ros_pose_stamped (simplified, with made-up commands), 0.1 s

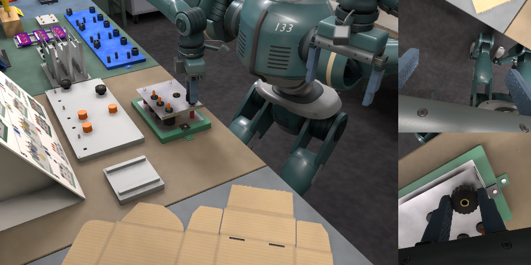R 317 -79 97, 0 0 -100, 50 87 0, 32. L 308 319 284, 0 0 -100, 0 -100 0, 110. Base. Camera 958 595 657, -57 -57 -60, -71 70 0
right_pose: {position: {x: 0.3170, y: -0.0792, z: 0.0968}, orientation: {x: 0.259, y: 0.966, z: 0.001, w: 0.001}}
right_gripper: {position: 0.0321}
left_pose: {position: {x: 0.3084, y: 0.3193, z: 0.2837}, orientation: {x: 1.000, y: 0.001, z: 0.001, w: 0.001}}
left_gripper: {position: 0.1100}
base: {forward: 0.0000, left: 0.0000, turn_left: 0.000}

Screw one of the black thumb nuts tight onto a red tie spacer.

right_pose: {position: {x: 0.3168, y: -0.0792, z: 0.0937}, orientation: {x: 0.259, y: 0.966, z: 0.001, w: 0.001}}
right_gripper: {position: 0.0002}
left_pose: {position: {x: 0.3085, y: 0.3192, z: 0.2835}, orientation: {x: 1.000, y: 0.001, z: 0.001, w: 0.000}}
base: {forward: 0.0001, left: 0.0000, turn_left: 0.000}
